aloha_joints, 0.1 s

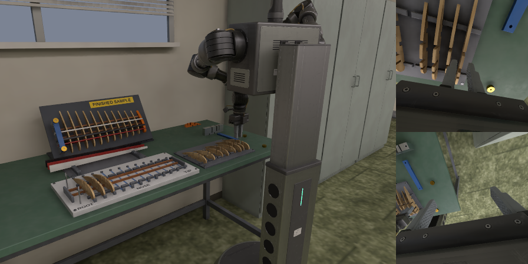R joints -49 139 31 110 -53 19 142, 492 -387 1138, 0 0 -100, 13 -99 0, 110. L joints 76 -14 -117 98 -69 -17 31, 316 -52 892, 0 0 -100, 15 -99 0, 21. Torso joints 882. Base. Camera -877 934 1383, 82 -50 -29, -52 -85 0
[1.321, -0.248, -2.043, 1.715, -1.198, -0.295, 0.544, 0.19, -0.854, 2.434, 0.538, 1.915, -0.924, 0.331, 2.477, 1.00, 0.882, 0.000, 0.000, 0.000]

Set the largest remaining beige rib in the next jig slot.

[1.280, -0.252, -2.074, 1.668, -1.170, -0.320, 0.506, 0.19, -0.854, 2.434, 0.539, 1.915, -0.924, 0.331, 2.477, 1.00, 0.882, 0.000, 0.000, 0.000]
